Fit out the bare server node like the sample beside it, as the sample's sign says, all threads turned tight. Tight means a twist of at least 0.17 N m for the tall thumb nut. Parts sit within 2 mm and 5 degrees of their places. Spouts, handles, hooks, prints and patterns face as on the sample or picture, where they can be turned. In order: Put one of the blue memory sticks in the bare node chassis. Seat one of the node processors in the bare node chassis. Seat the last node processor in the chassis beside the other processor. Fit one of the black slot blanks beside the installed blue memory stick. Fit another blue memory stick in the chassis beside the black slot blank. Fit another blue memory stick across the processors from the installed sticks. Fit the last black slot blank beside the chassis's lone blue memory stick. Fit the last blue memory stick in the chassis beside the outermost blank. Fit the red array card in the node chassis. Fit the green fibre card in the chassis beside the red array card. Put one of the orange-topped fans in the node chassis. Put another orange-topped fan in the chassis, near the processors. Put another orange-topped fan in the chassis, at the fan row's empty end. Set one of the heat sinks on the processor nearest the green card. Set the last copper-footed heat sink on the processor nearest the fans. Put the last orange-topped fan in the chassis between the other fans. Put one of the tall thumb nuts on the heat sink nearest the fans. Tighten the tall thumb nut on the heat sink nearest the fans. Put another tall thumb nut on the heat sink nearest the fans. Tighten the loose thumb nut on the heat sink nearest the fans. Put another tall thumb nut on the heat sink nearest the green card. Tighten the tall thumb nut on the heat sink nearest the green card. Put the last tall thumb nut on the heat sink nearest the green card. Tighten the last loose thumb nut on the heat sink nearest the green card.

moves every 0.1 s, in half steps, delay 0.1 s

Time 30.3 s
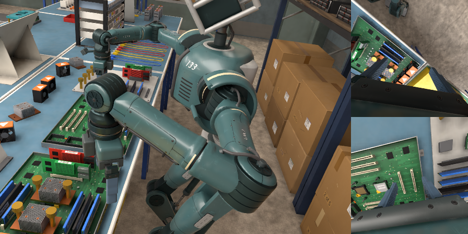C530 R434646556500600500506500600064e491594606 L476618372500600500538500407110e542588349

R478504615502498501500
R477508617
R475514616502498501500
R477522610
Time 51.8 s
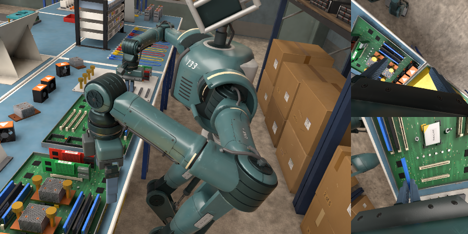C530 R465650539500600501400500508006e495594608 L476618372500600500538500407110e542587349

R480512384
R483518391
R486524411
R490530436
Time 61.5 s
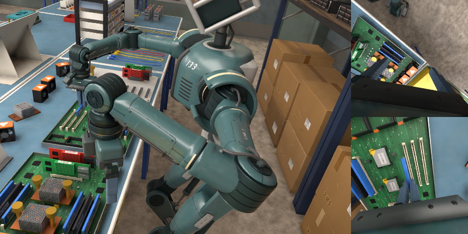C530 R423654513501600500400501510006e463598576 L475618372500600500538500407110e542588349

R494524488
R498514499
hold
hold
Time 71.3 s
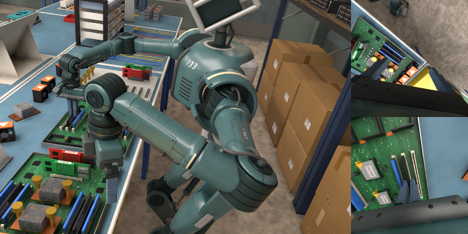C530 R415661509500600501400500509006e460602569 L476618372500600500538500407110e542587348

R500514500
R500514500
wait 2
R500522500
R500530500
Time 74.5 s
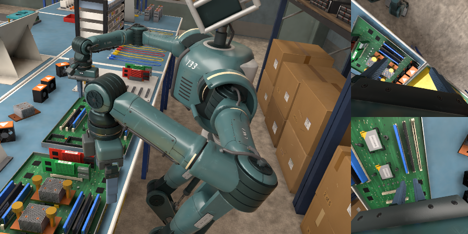C530 R424647534499600501400499508020e473595591 L476618372500600500538500407110e542587349

R543486618e582492577
R543492618498502499500e589490572
R543496618
R543500618
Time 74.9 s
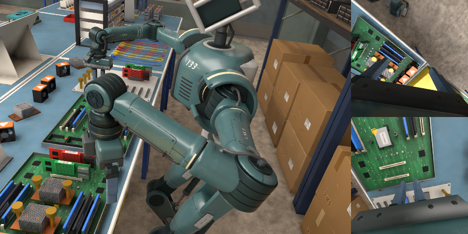C530 R432645557500600500400500509020e488593604 L476619372500600500538500407110e542587348

R543508618
R541518614
R539526610
R533534594
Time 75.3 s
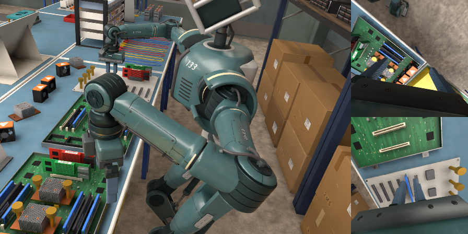C530 R441648582500600499400500509020e508592614 L476618372500600500538500407110e542588349

R525542568
R515542541
R507532518
R499520504
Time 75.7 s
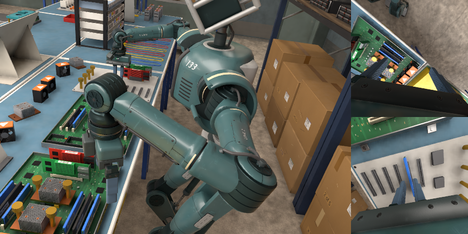C530 R446656595501600499400501509020e518592616 L476618372500600500538500407110e542588349

hold
R500502500
hold
hold
R500508500502500501500
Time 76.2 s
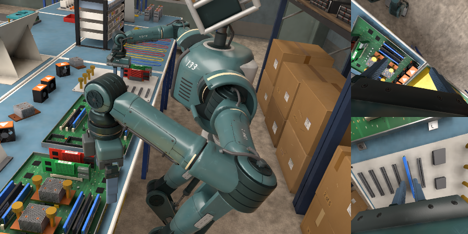C530 R446658595500600500400500509020e518592616 L476618372500600500538500407110e542588349

R500516500
R501524498
R498526499
R500520500
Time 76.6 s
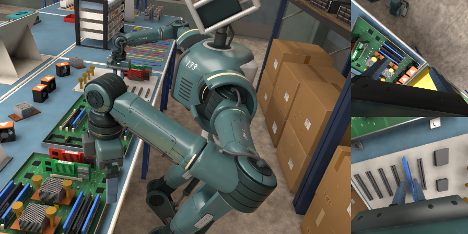C530 R446663595500600500400500509020e517592616 L476618372500600500538500407110e542588349

R500512500500498500480
R500506500
hold
hold
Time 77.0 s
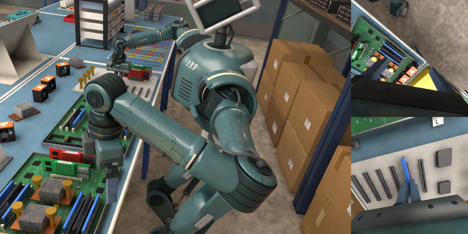C530 R446664595500600500400500508007e517593616 L476618372500600500538500407110e542588349

hold
R501492498
R500480497
R495462489
R490448476
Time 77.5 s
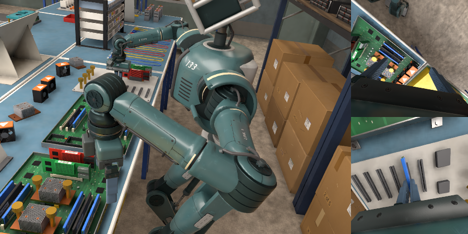C530 R446661595500600500400500508006e517592616 L475618372500600500538500407110e542588349

R478448449
R465452422
R458462405e427500481
R455470398e418496473
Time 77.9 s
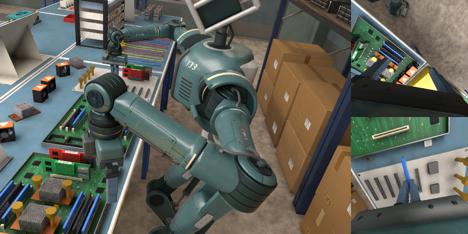C530 R442651584500600501400500508006e511593615 L476618372500600500538500407110e542588349

R455478395
R453486394
R453490394498502499500
R453492394
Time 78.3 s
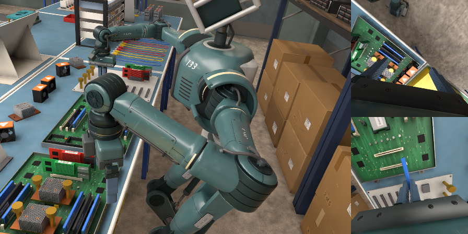C530 R432646561500600501400500508006e492593607 L476618372500600500538500407110e542587349

R453498394
R453504394
R453510394
R453514394
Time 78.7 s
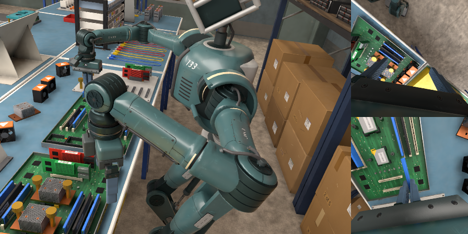C530 R421646538501600500400501509006e474594592 L476618372500600500538500407110e542587349

R457524399
R460532409
R470540433
R480544456
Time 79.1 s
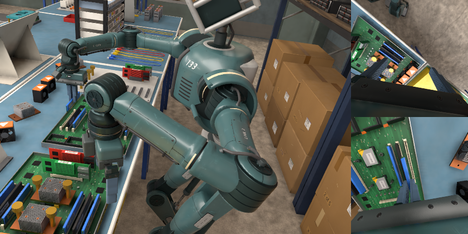C530 R412650516501600500400501509006e461597573 L476618372500600500538500407110e542587349

R489536477
R496524492
R500512500
hold
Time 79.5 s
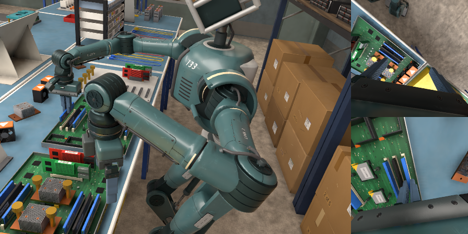C530 R409658509500600500400500509006e459600566 L475618372500600500538500407110e542587349

hold
hold
R502502501502500501500
R503506500
R501510498
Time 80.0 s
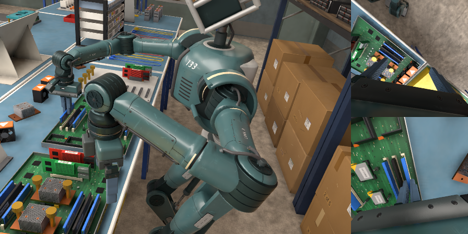C530 R409659509500600501400500509006e459601566 L476618372500600500538500407110e542587349

R500512500
R500514500
R502518501
R502518501
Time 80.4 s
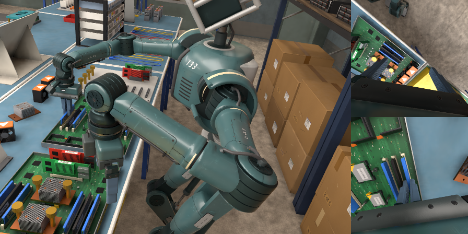C530 R409661509500600501400500509006e459601566 L476618372500600500538500407110e542587349

R499518502
hold
R500518500
hold
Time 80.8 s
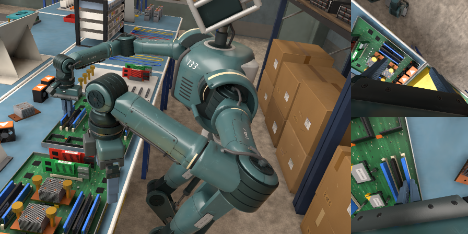C530 R410662509500600501400500509006e459602566 L476618372500600500538500407110e542587349

hold
R499526502
R499534502
R499538502
R500538500
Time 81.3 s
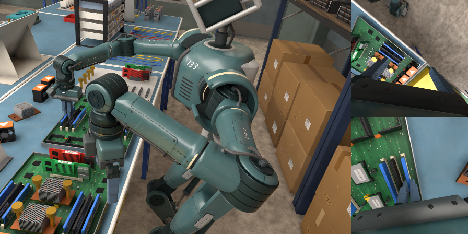C530 R410663509500600501400499509006e459603566 L476618372500600500538500407110e542587348

R499540502
R500542503
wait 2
R499532502
R500520500
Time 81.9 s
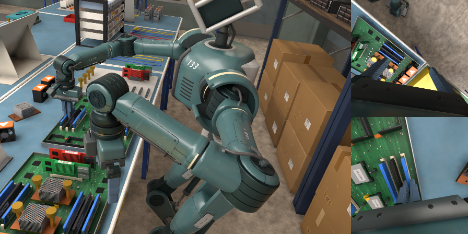C530 R410663509499600501400499509006e459603566 L476618372500600500538500407110e542587348

R500506500
R500496500
R500492500
hold
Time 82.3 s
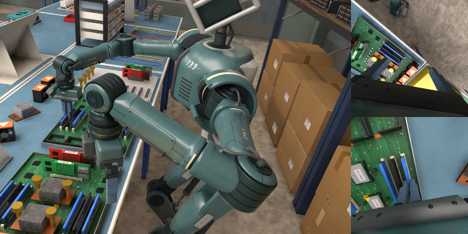C530 R410663509500600501400500509006e459603566 L475618372500600500538500407110e542588348

hold
R500492500500500500510
R500492500500500500508
hold
hold
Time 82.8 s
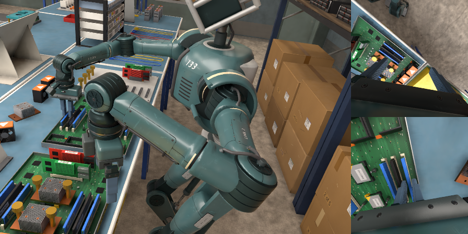C530 R409662509500600500400500509015e459602566 L476618372500600500538500407110e542587349

R500498500e498492499
R500488500
R504472508500502500500
R511458523500508500500
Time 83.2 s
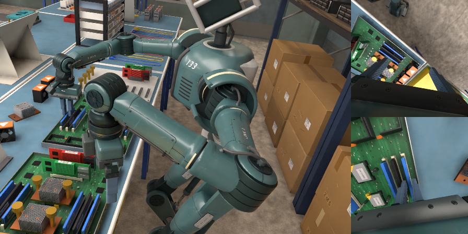C530 R410660509500600501400500509014e459600567 L476618372500600500538500407110e542587348

R520448544500518500512
R534450572500528500500
R544458592500536500500
R551468604501540498500
